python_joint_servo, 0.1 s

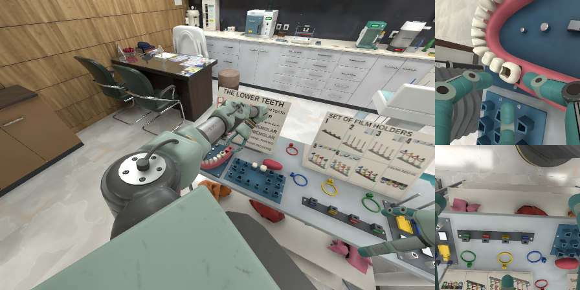R joints 92 33 -81 114 -126 121 131, 436 -120 256, 0 0 -100, 0 100 0, 142, tips 0 -82 147, 71 41 147, -71 41 147. L joints 77 33 -116 29 -133 146 -9, 431 464 78, -74 6 -67, 40 84 -37, 40, tips 0 29 147, 24 -14 146, -24 -14 147. Torso joints 452. Base. Head 54 46. Camera 74 67 646, 40 57 -72, 81 -58 0
right.servo_j([1.608, 0.571, -1.420, 1.995, -2.200, 2.118, 2.278])
right.gripper.move(0.142)
right.move_thumb(0.000, -0.082, 0.147)
right.move_index(0.071, 0.041, 0.147)
right.move_middle(-0.071, 0.041, 0.147)
left.servo_j([1.337, 0.574, -2.017, 0.513, -2.324, 2.542, -0.155])
left.gripper.move(0.040)
left.move_thumb(0.000, 0.029, 0.147)
left.move_index(0.024, -0.014, 0.146)
left.move_middle(-0.024, -0.014, 0.147)
torso.move(0.452)
base.move(0.000, 0.000, 0.000)
head.move(0.951, 0.802)

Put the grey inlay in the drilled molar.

right.servo_j([1.609, 0.570, -1.420, 1.995, -2.200, 2.119, 2.279])
left.servo_j([1.351, 0.667, -1.933, 0.670, -2.302, 2.442, -0.137])
left.gripper.move(0.032)
left.move_thumb(0.000, 0.023, 0.146)
left.move_index(0.020, -0.012, 0.146)
left.move_middle(-0.021, -0.012, 0.147)
